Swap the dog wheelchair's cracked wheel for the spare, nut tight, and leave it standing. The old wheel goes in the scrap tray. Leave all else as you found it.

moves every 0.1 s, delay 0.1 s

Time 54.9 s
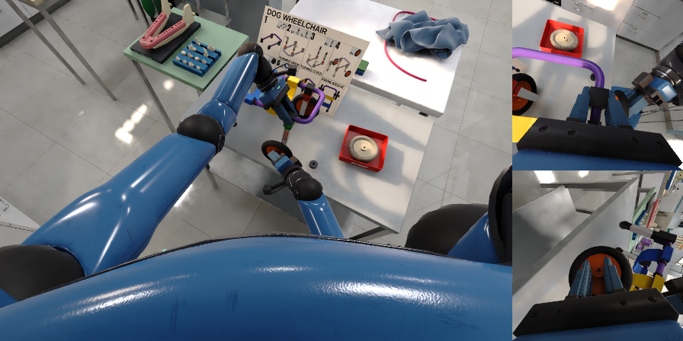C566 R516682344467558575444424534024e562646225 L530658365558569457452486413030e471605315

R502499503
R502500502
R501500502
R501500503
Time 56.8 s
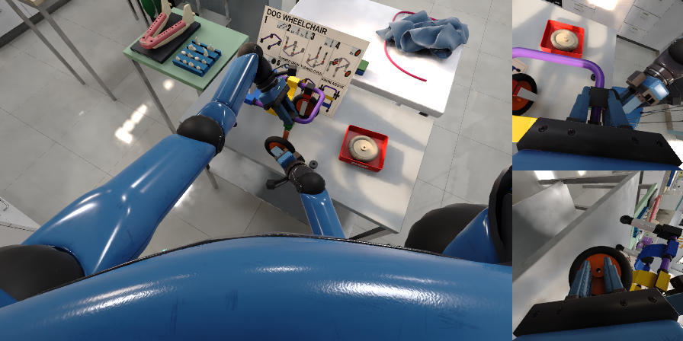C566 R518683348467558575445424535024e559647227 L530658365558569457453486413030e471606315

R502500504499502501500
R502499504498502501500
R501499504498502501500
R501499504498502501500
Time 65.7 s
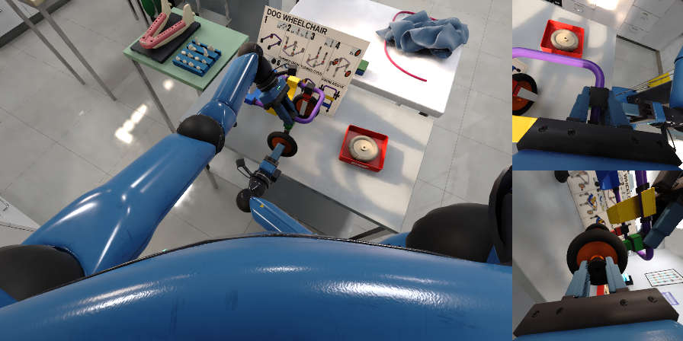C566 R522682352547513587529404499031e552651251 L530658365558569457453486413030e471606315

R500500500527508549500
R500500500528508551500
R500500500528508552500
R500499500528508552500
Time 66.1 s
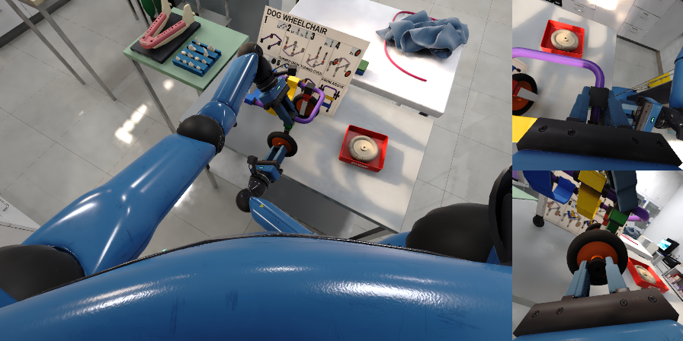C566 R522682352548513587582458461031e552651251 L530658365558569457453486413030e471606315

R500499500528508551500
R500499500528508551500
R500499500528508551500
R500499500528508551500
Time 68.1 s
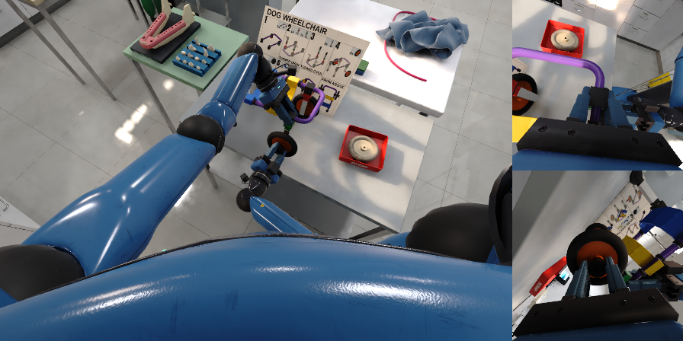C566 R522681352547513587447425540031e552651251 L530658365558569457453486413030e471606315

R500499498516505529500
R499499496505502510500
hold
hold
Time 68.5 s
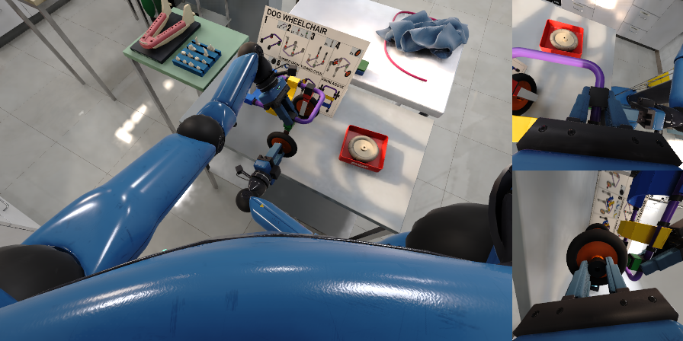C566 R522681352548514587471409530031e552651251 L530658365558569457452486413030e471606315

hold
R500500499500500500510
R501500500498499496509
R501500500488496478500
R500500500478494459500
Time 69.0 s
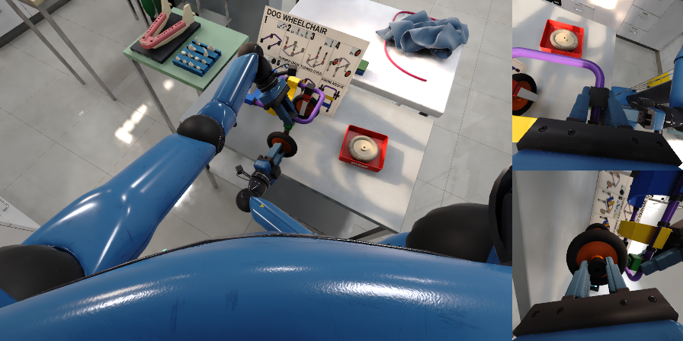C566 R522681352547513587469410531031e552651251 L530658365558569457452486413030e471606315

R500499500473493450500
R500499500472492449500
R499499500472492449500
R499500500472492448500
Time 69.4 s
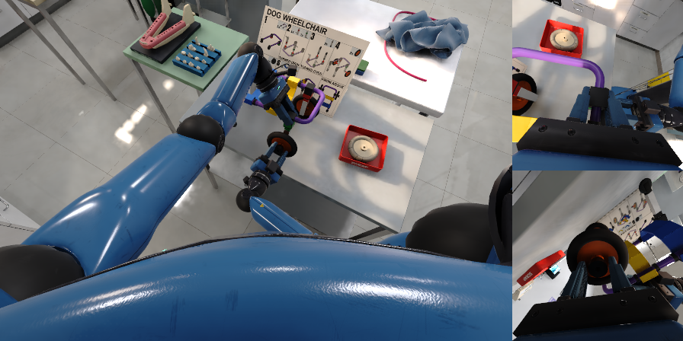C566 R522681352547513587416477549040e552651251 L530658365558569457452486413030e471605315

R499500499472492449500
R500500499472492449500
R500499500472492449500
R500499500472492449500
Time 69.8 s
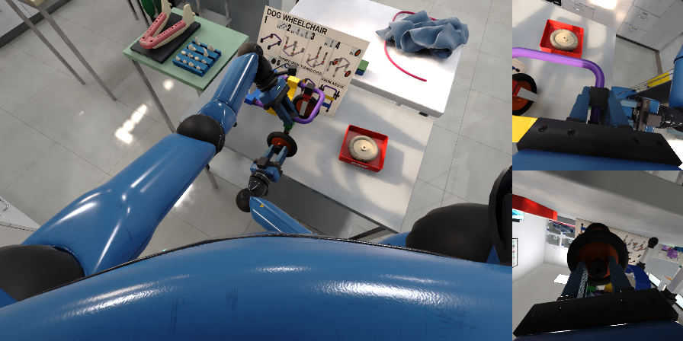C566 R522681352547513587422552535040e552651251 L530658365558569457452486413030e471605315

R499500500472492449500
R500500499472492448500
R500500499472492448500
R500500499472492449500
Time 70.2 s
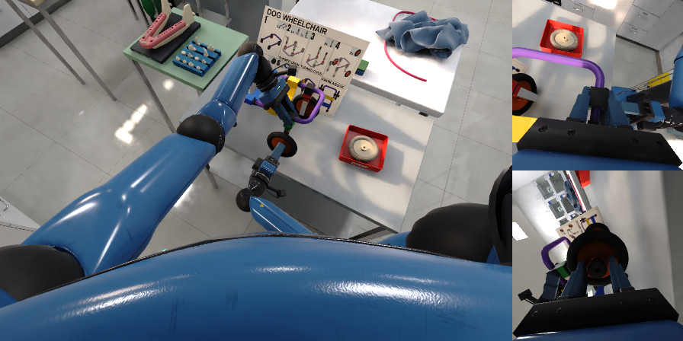C566 R522682352547513587493599489040e552651251 L530658365558569457452486413030e471606315

R500500500472492449500
R500499500472492449500
R500499499472492449500
R500499499472492448500
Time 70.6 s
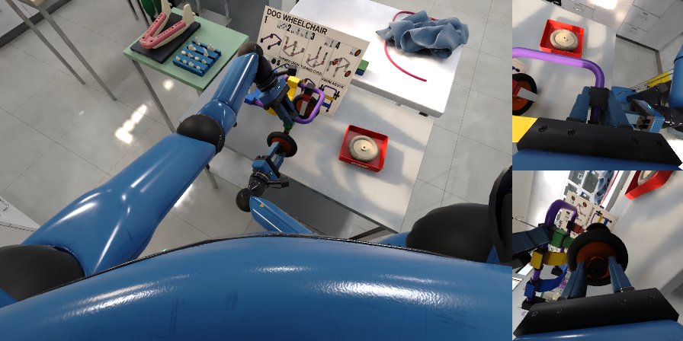C566 R522682352548514587557571458040e552651251 L530658365558569457452486413030e471606315

R500500499472492448500
R500500499474492452460
R500499500483494468500
R500499500494498489500
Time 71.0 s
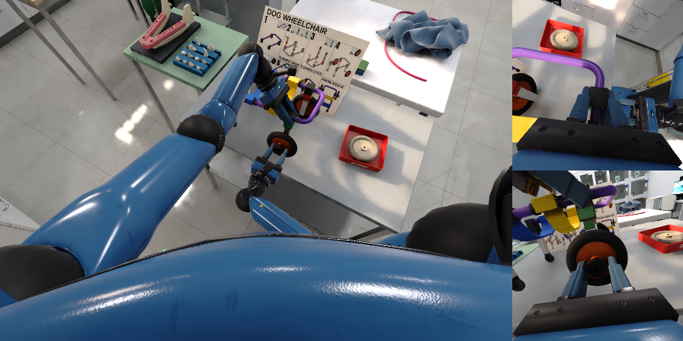C566 R522682352548513587588485454040e552651251 L530658365558569457452486413030e471606315

R500500499509503517500
R500500499522506540500
R500499499527508550500
R500499499528508552500
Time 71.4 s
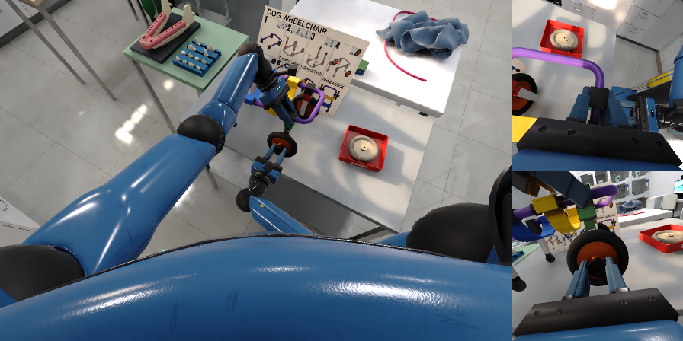C566 R522682352547513587586512451031e552651251 L530658365558569457453486413030e471606315

R500499499529508552500
R500499499528509551500
R500499499528508551500
R500499499529508552500
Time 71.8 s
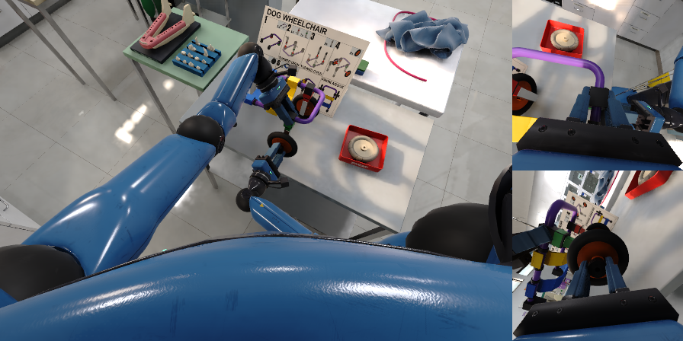C566 R521682352548513587531590469031e552651252 L530658365558569457453486413030e471606315

R501499499528508552500
R500499499528508551500
R500499499528508551500
R500499499528508551500
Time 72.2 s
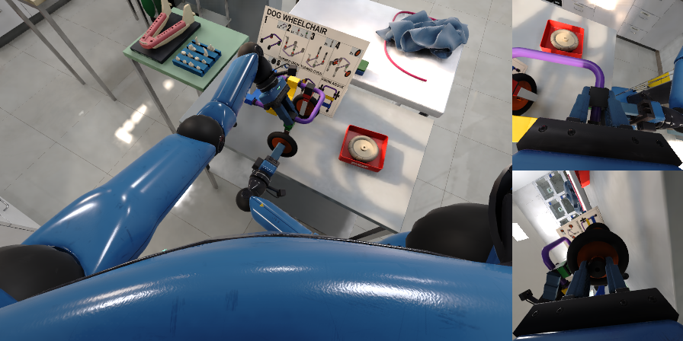C566 R521681353548513587464593506031e552651252 L530658365558569457453486413030e471606315

R501500499528508551500
R501500499528508552500
R501500499528508552500
R500500499528508551500
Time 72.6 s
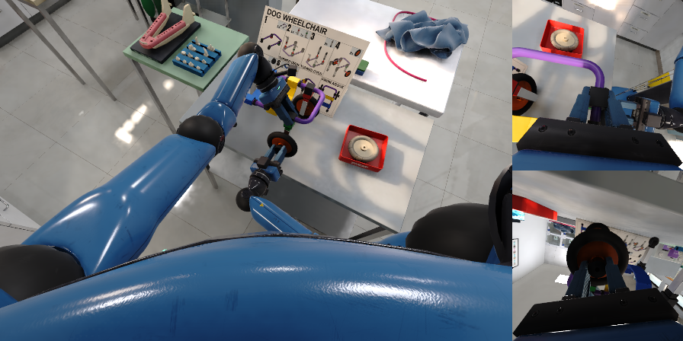C566 R522681353548513587415531542031e552651252 L530658365558569457453486413030e471606315

R500500499528508551500
R500500499528508551500
R500500499529508551500
R500500499527507548510
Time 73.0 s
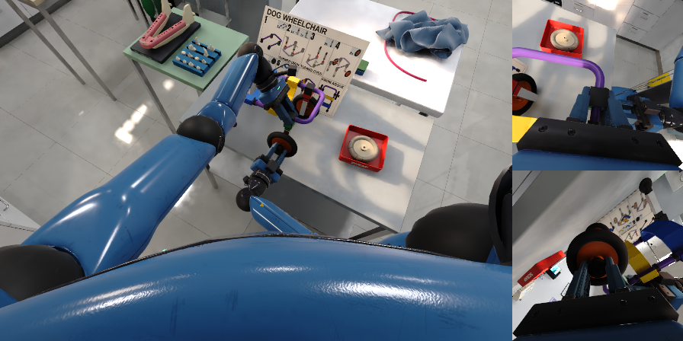C566 R522681352548514587436437545031e552651252 L530658365558569457453486413030e471606315

R500499499518505532500
R500499499507502511500
R499499499491497483500
R499500500478493460500
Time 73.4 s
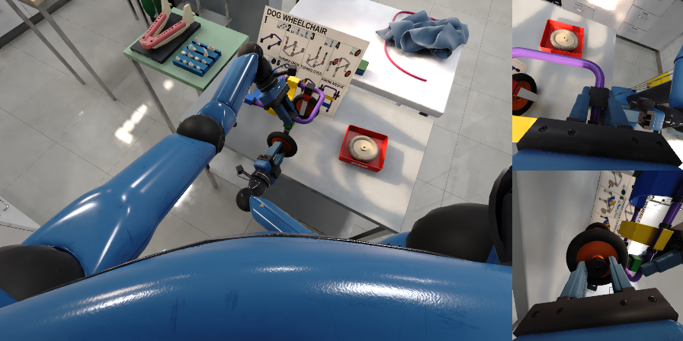C566 R522681352548513587468411531041e552651252 L530658365558569457452486413030e471606315

R500499500473492451500
R500499500472492449500
R500499500472492449500
R499500500472492448500
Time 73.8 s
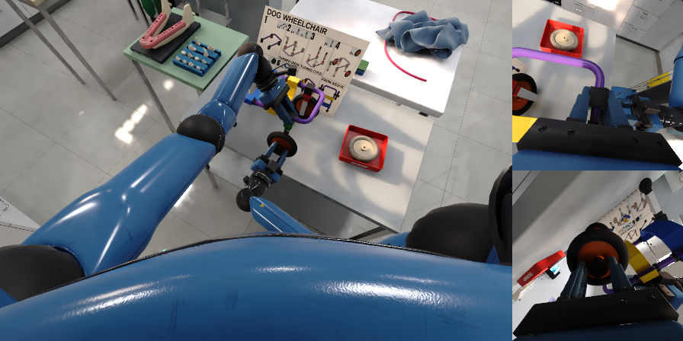C566 R522681352548513587420466549041e552651251 L530658365558569457452486413030e471606315

R499500499472492448500
R500499499472492449500
R500499500472492449500
R500500500472492449500
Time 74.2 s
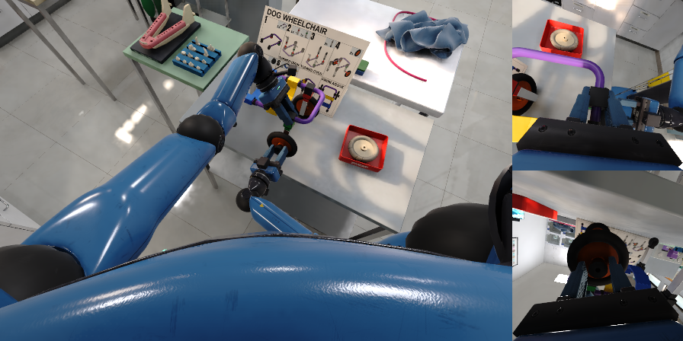C566 R522681352548513587427561531041e552651251 L530658365558569457452486413030e471606315

R500500499472492449500
R500500499472492449500
R500500499472492449500
R500500500472492448500
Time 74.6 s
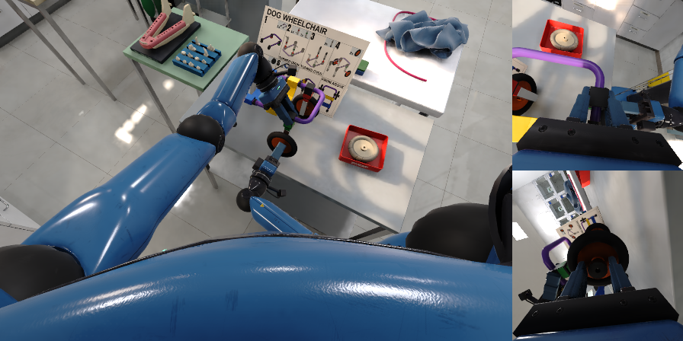C566 R522682352547513587493599489041e552651251 L530658365558569457452486413030e471606315

R500500500472492448500
R500500499472492449500
R500499499472492449500
R500499499472492449500
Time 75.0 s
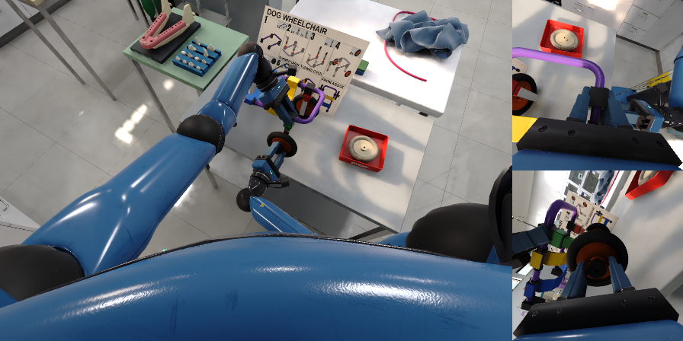C566 R522682352548514587557571458041e552651251 L530658365558569457452486413030e471606315

R500499499472492449500
R500499499474492452460
R500500500483495468500
R500500500492498485500
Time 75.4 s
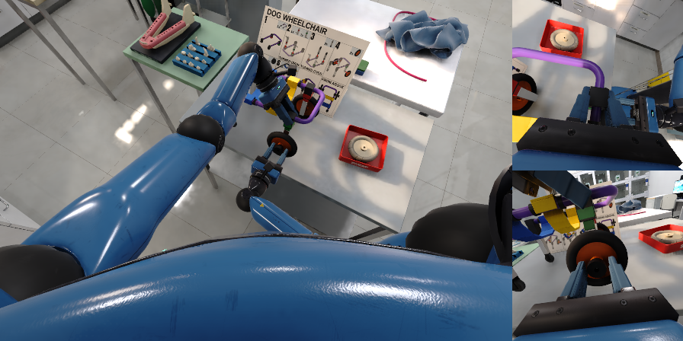C566 R522682352548514587588485454041e552651251 L530658365558569457452486413030e471606315

hold
R500499499500500499500
hold
hold
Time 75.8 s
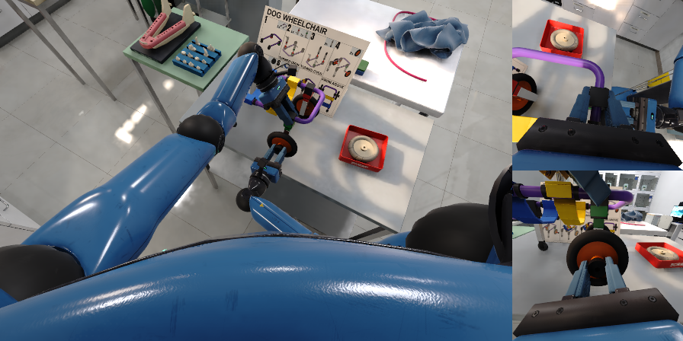C566 R522682352548513587587477456030e552651252 L530658365558569457452486413030e471606315

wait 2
R500499499512503522500
R500499499524507543500
R500499499528508550500
R500499499528508551500
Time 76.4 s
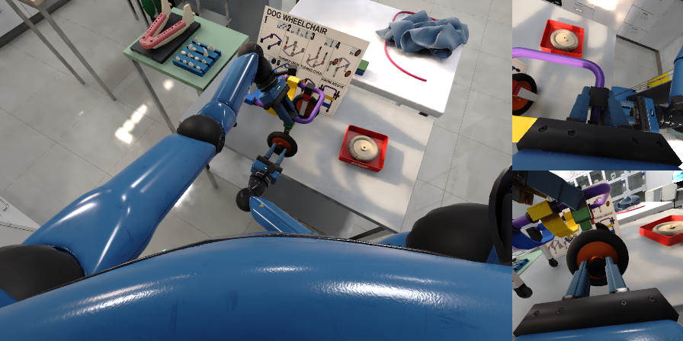C566 R522682352548513587580534451030e552651252 L530658365558569457453486413030e471606315

R500499499528508551500
R500499499529508552500
R500499499529508551500
R500499499528508551500
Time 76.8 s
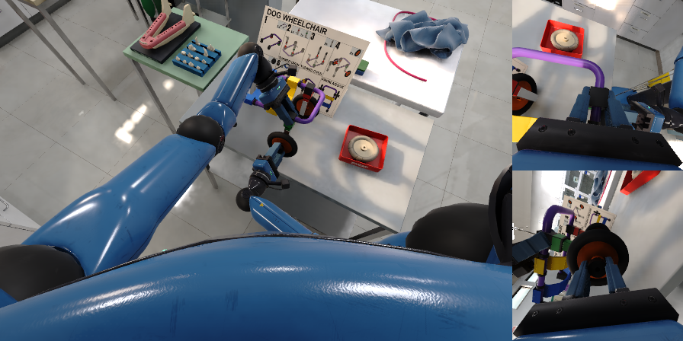C566 R522682353548513587522594474030e552651252 L530658365558569457453486413030e471606315

R500499499528508551500
R501499499529508551500
R501499499529508551500
R501499499528508551500
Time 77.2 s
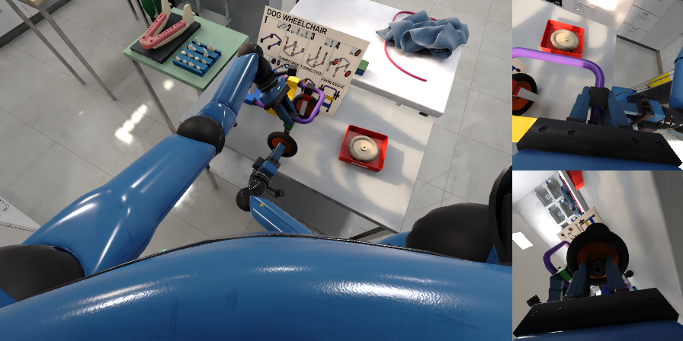C566 R522682353548513587447583516030e552651252 L530658365558569457453486413030e471606315

R501499498528508551500 L499498500
R501500499528508551500
R501500499528508551500
R500500498528509552500
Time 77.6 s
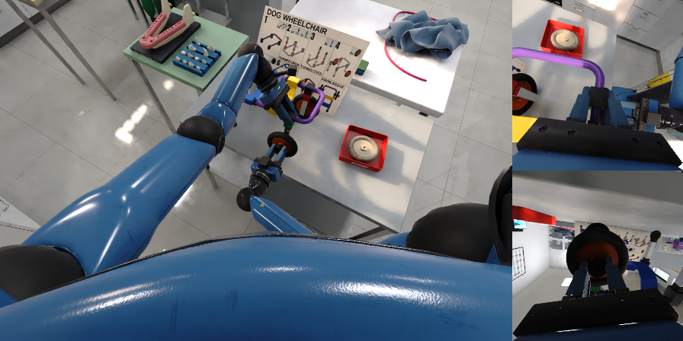C566 R522681353547513587412510546030e552651251 L530658365558569457453486413030e471606315

R500500499528509552500
R501500499528508551500
R501500499528508551500
R500500499527508548510
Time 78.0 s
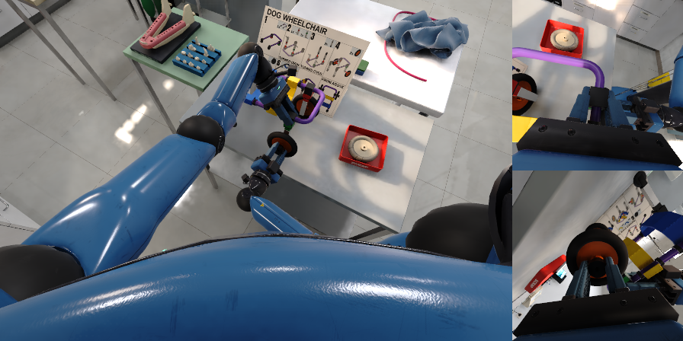C566 R522681353547513587436437545030e552651251 L530658365558569457453486413030e471606315

R500500499518505532500
R500500499506502511500
R500500499491497484500
R500499499479494461500
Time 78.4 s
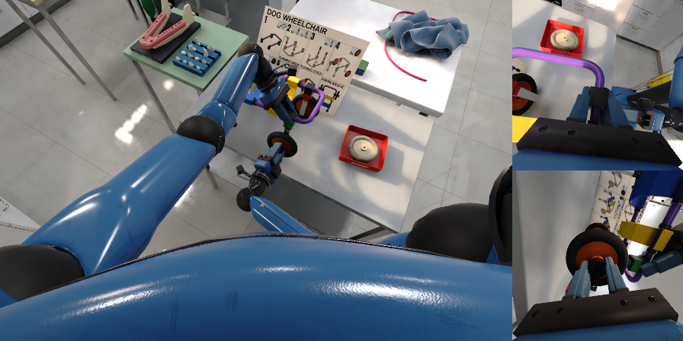C566 R522681353548513587458416536030e552651251 L530658365558569457453486413030e471606315

R500499499473493451500
R499499500472492450500
R499500500472492450500
R500500500473492450500
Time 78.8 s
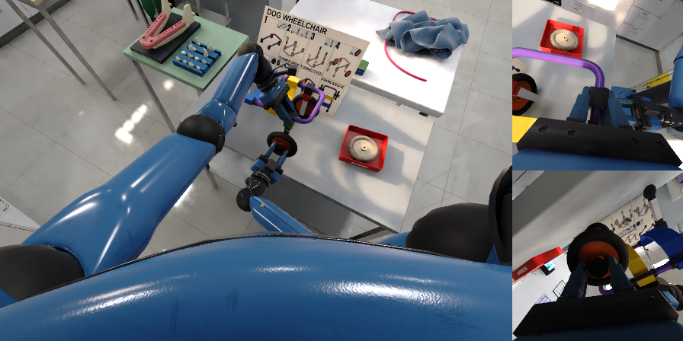C566 R522682352548514587414486550040e552651251 L530658365558569457452486413030e471605315

R499499500473492450500
R499499499472492450500
R499499499472492450500
R500500500473492450500
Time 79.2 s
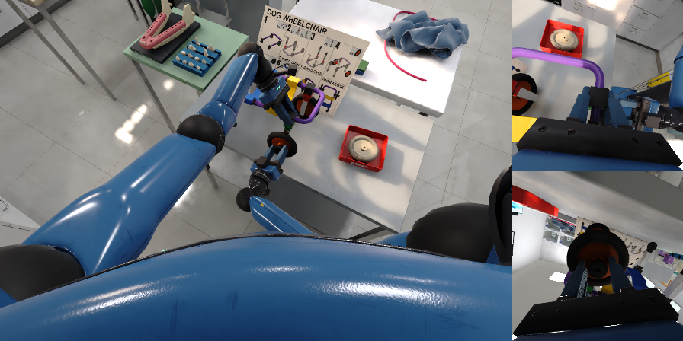C566 R522681353548514587431567527040e552651251 L530658365558569457452486413030e471606315

R500500500473492450500
R500500499473492450500
R500499499473492450500
R500500499473492450500
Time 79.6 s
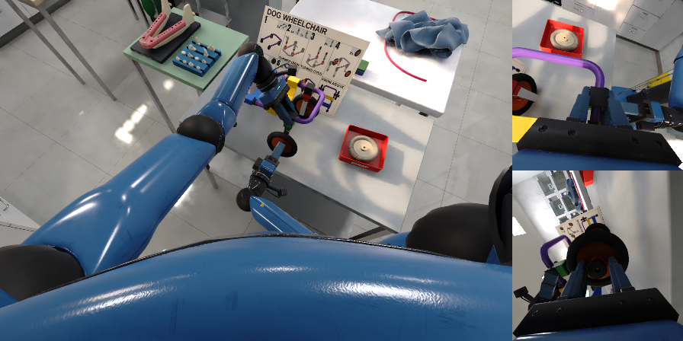C566 R522682353547513587497599486040e552651251 L530658365558569457452486413030e471606315

R500500499473493450500
R500500499473492449500
R500499500472492450500
R501499500472493450500
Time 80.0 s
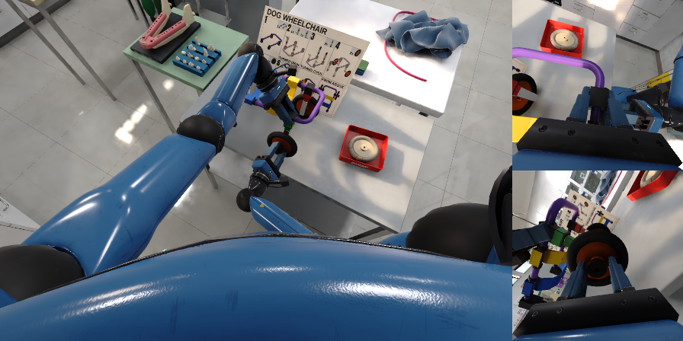C566 R522682352547513587559568457040e552651251 L530658365558569457452486413030e471606315

R500499499473492450500
R500500499473492450500
R500500499473492450500
R500499499473492450500
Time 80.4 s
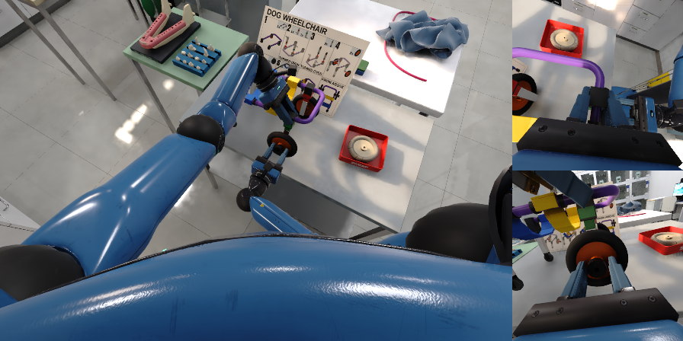C566 R522682353548513587587478456040e552651251 L530658365558569457452486413030e471606315

R500499499472492450500
R500499499472492450500
R500499500473492450500
R500499500474492452460
